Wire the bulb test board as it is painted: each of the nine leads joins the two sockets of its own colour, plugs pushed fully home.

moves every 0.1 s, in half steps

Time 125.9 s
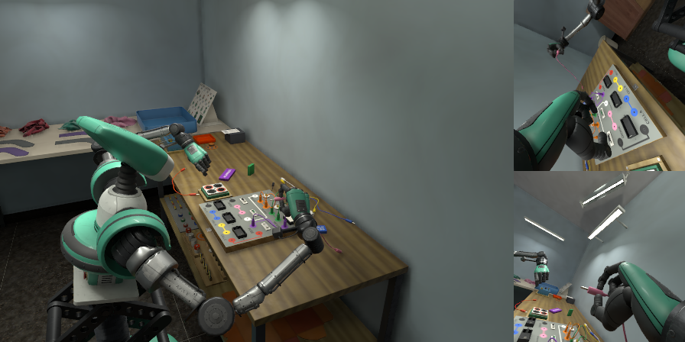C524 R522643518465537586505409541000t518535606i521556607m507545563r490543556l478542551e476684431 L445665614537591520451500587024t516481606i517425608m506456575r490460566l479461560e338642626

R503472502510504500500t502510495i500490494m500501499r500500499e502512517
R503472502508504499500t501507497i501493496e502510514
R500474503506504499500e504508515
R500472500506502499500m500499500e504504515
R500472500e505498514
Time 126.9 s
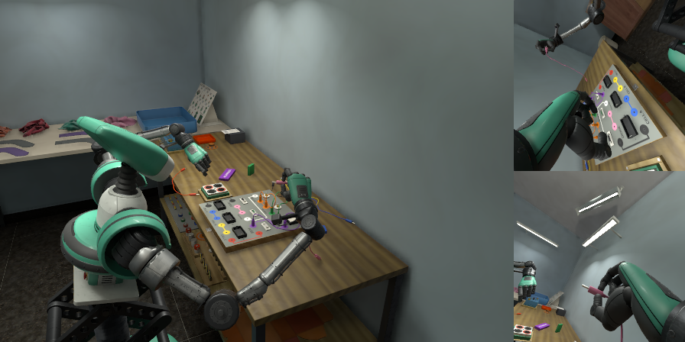C524 R523629519468530590505406534001t519535606i519556607m507545562r490543555l478542550e479685438 L445665614537591520451500587024t516481606i517425608m506456575r490460566l479461560e338642626

R498470499 L508498489
R498472499 L521498476501500498500
R500472500 L538498456504500495500
R500472500 L552496441504502491500
R500472500 L563496427507502488500
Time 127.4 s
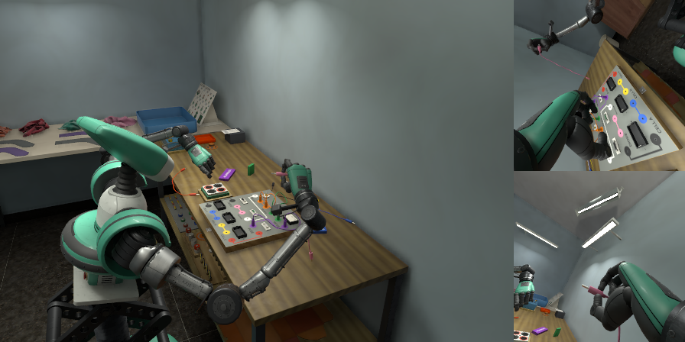C524 R523621519468530590505406534001t519535606i519556607m507545562r490543555l478542550e482681439 L452664606540589522452500588024t516481606i517425608m506456575r490460566l479461560e347648631

R500470500 L569496419510502483500
R500462500 L572494414510502480500e610554517
R498450499 L572494414511504478500
R498428499 L571492416511504478500
R497408500 L571494416510504480500
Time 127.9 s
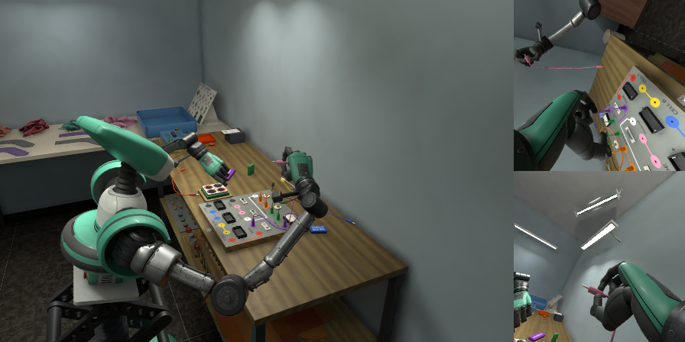C524 R523610519467531589505406534001t519535606i519556607m507545562r490543555l478542550e485674442 L471662584554579528454500589024t516481606i517425608m506456575r490460566l479461560e375662634

R496394505e523430520 L571494416508504479500
R494390511t501508496i502492495r500500501e520424523 L572496414508504479500
R490394517e515426526 L571496416511502478500
R486404525t501510495i502490494m500500501e510432530 L573496417511502478500
R486426529t501512494i502488492 L573496417511504478500
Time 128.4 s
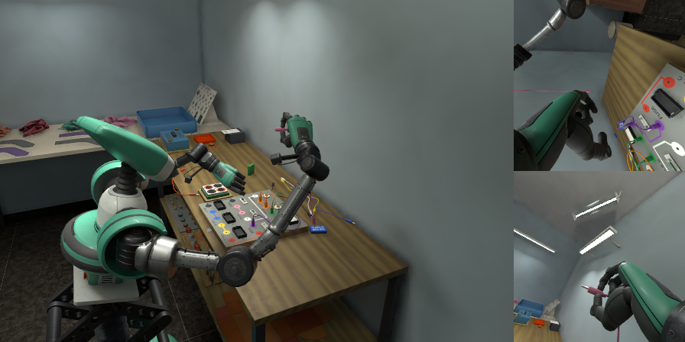C524 R521583523467531589505406534001t519535606i520556607m507545562r490543556l478542551e490655449 L490660562567566533456500590024t516481606i517425608m506456575r490460566l479461560e403666627

R486448529t501514493i502486491 L573496417510504480500
R487472528i503487492 L573496417510504480500
R487488528t501509496i502491495m500501499r500501499 L573498417510504480500e572496444
R487498528t501507497i502493496 L569498422509504482500
R487500528 L560498430506502485500
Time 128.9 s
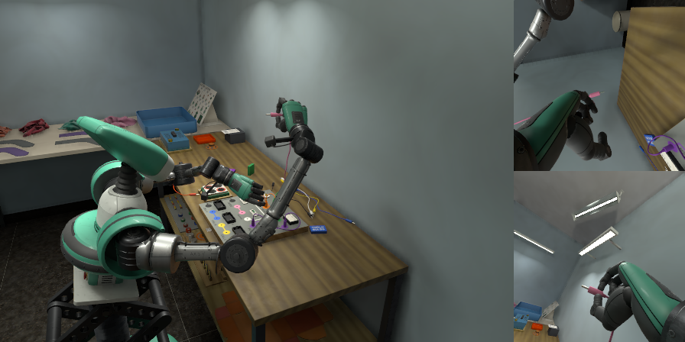C524 R518576529468531589505406534001t519535606i519556608m507545562r490543556l478542551e490650453 L507659543577552536458500591024t516481606i517425608m506456575r490460566l479461560e423666612

R486500529i501492495 L548498446
R486500529 L535500464
R489498524 L519500482501502498500
R491498518 L506500495
R493498510
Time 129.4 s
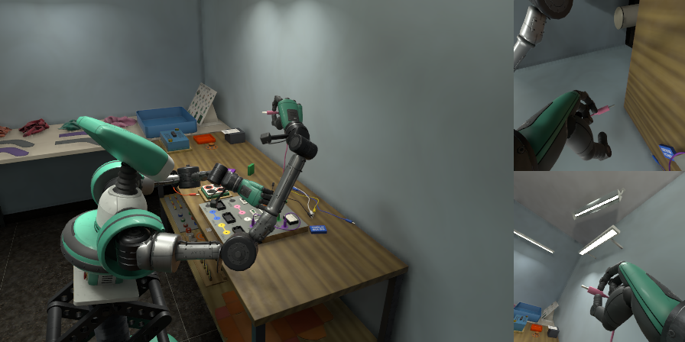C524 R515576537468531590505406534001t519535606i520556608m507546562r490544555l478542551e491650456 L516658532580547536459500591024t516481606i517425608m506456575r490460566l479461560e430665604

hold
hold
hold
hold
hold
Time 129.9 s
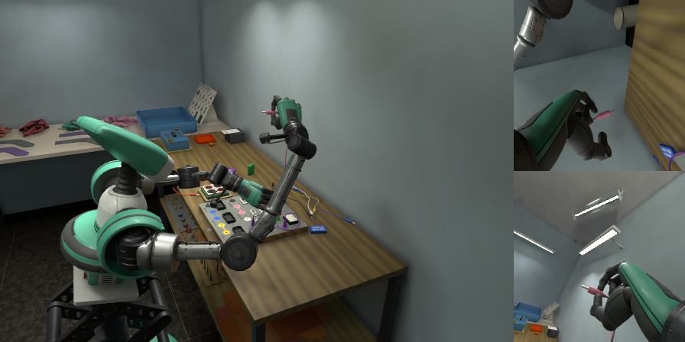C524 R515576537468531590505406534001t519535606i520556608m507546562r490544555l478542551e491651456 L516658532581547536459500591024t516481606i517425608m506456575r490460566l479461560e430665605

hold
hold
hold
hold
hold
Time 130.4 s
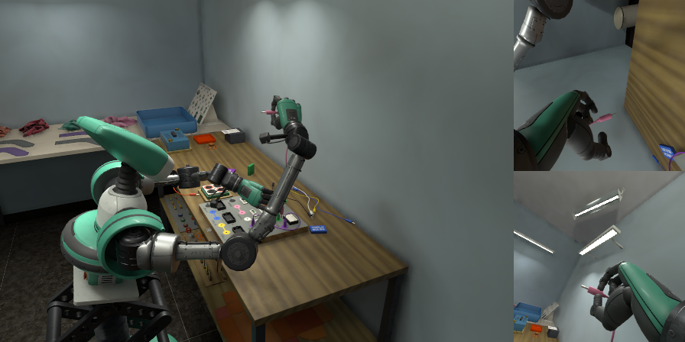C524 R515576537468531590505406534001t519535606i520556608m507546562r490544555l478542551e491651456 L516658532581547536459500591024t516481606i517425608m506456575r490460566l479461560e430665605

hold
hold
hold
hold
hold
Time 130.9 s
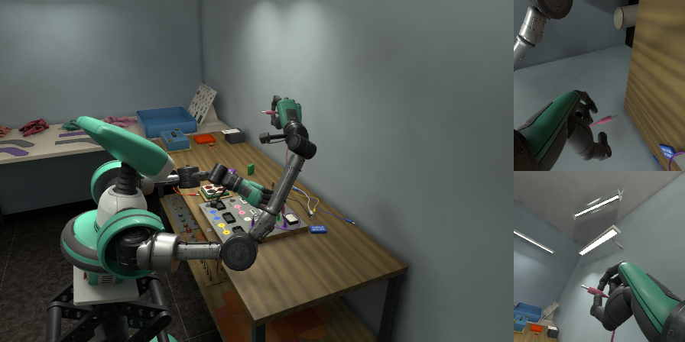C524 R515576537468531590505406534001t519535606i520556608m507546562r490544555l478542551e491651456 L516658532581547536459500591024t516481606i517425608m506456575r490460566l479461560e430665605

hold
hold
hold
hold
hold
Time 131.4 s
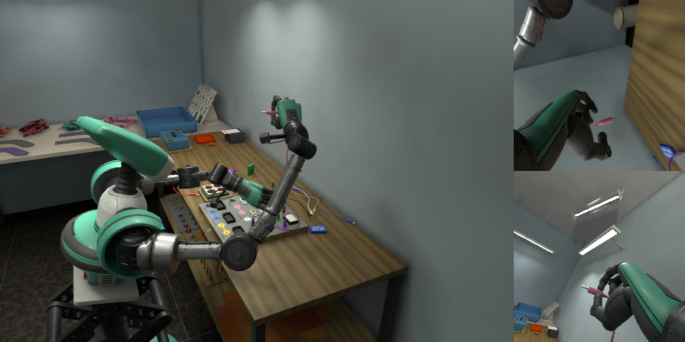C524 R515576537468531590505406534001t519535606i520556608m507546562r490544555l478542551e491651456 L516658532581547536459500591024t516481606i517425608m506456575r490460566l479461560e430665605

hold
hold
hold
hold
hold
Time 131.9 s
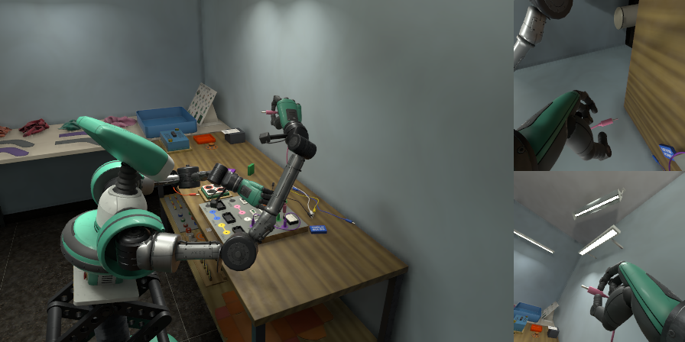C524 R515576537468531590505406534001t519535606i520556608m507546562r490544555l478542551e491651456 L516658532581547536459500591024t516481606i517425608m506456575r490460566l479461560e430665605

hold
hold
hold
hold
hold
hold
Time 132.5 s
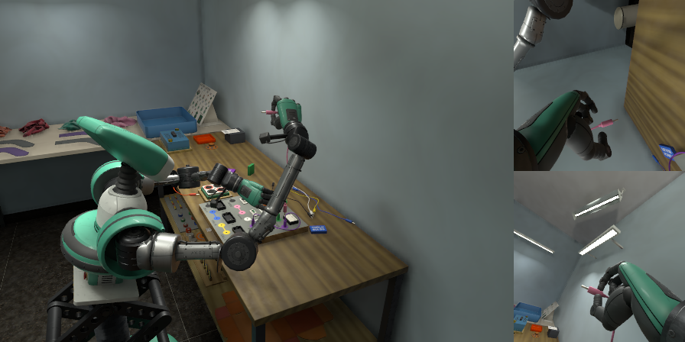C524 R515576537468531590505406534001t519535606i520556608m507546562r490544555l478542551e491651456 L516658532581547536459500591024t516481606i517425608m506456575r490460566l479461560e430665605

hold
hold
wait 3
L514504501t500496500i500505500
L530508503
L548512506502500497500i500505500
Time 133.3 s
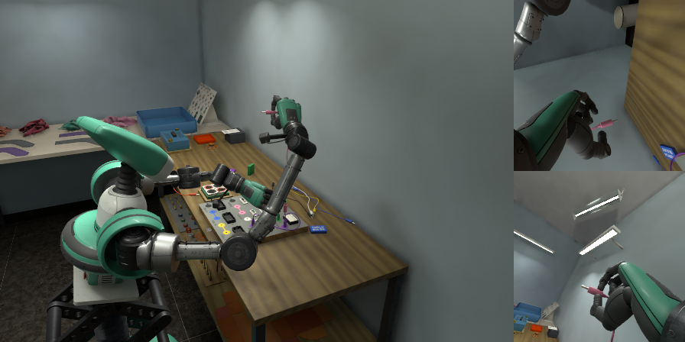C524 R515576537468531590505406534001t519535606i520556608m507546562r490544555l478542551e491651456 L519659532580547536459500591020t516478606i517429608m506456575r490460566l479461560e431666604

L557512508502500494500i501504500
L552510511t501497500
L539504512i500502500
L521500508t500499500
Lt500499499i500504499m500500499r500500499l500500499
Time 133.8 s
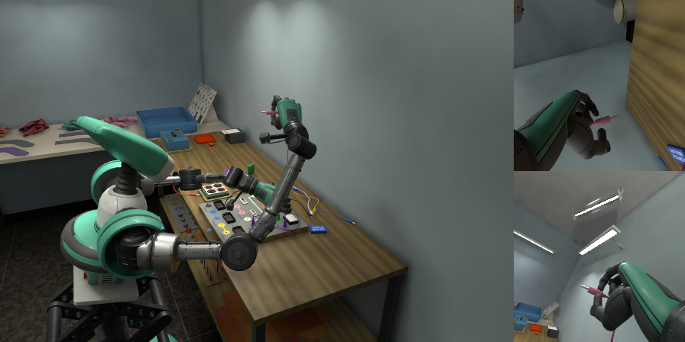C524 R515576537468531590505406534001t519535606i520556608m507546562r490544555l478542551e491651456 L531661534582545536459500591014t517474606i517433608m506456575r490460566l479461560e433666601

Lt500499500i500501500r500499500l501500500
Lt500498500i500502500r500499500
Li500498500m500500501r500500501
Lt500498500i500502500
Lt501496500i501505500
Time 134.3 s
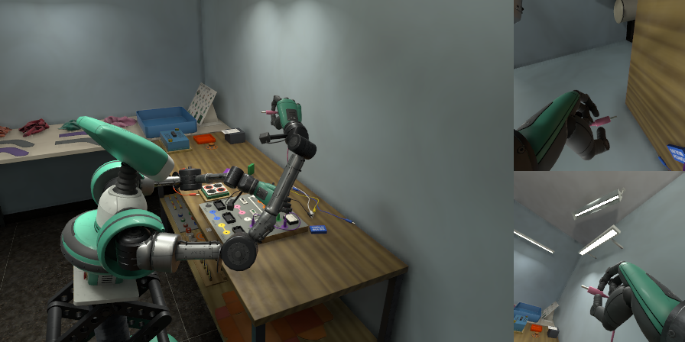C524 R515576537468531590505406534001t519535606i520556608m507546562r490544555l478542551e491651456 L531661535582545536459500591011t517472606i518435608m506457574r490460566l479461560e433666601

Lt500496500i500505500
Lt500496500i500505500
Li500505500
Lt500498500i500505500
Lt500498500i500505500
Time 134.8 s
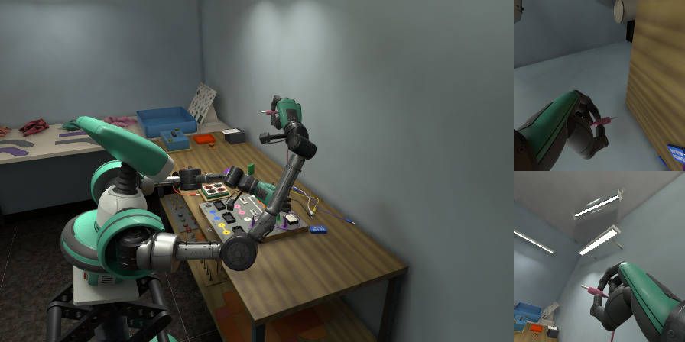C524 R515576537468531590505406534001t519535606i520556608m507546562r490544555l478542551e491651456 L531661535582545536459500591002t517467607i518443608m506457575r490460567l479461560e433666601

Lt501499499i501503499r500500499
Lt501491495i502509494m500500497r500500497l500500498
Lt502484491i503514490
Lt502483490i503515489m500500497r500500497l500500497
Lt502482490i503517489m500500497r500500497
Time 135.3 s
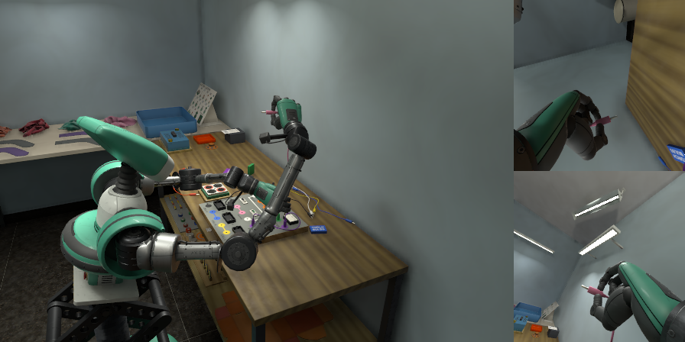C524 R515576537468531590505406534001t519535606i520556608m507546562r490544555l478542551e491651456 L531661535582545536459500591000t518465605i519444607m506456571r490460563l479461557e433666601

Lt502484491i503516490m500500497r500500497l501500498
Lt501488495i502513493m500500497r500500497l501499498
Lt501493497i502509495m500500497r500500497l500500498
Lm500500497l500500498
R500500500 L499498502t501492496m500500497r500499497l500500498
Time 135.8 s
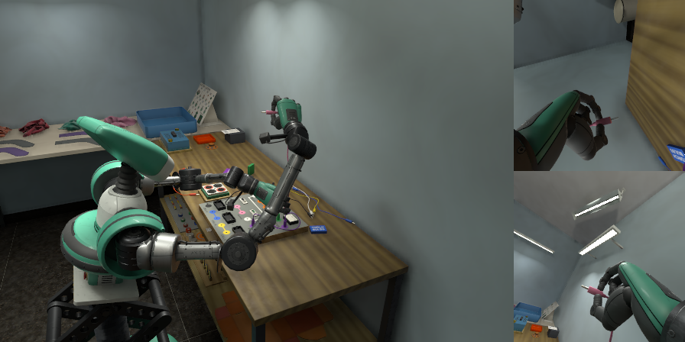C524 R515576537468531590505406534001t519535606i520556608m507546562r490544555l478542551e491651456 L531661535582545536459500591000t518466606i522445608m506456566r490460559l479460554e433666601

R498512503498502499500 L494500508m500500497l500499498
R494528511494502498500 L488502519
R489546524487504498500 L482506531
R485560536479506494500e497512478 L475506544499502502500m500499499r499499499l500499499
R480570547473508490500 L468510556499506504500
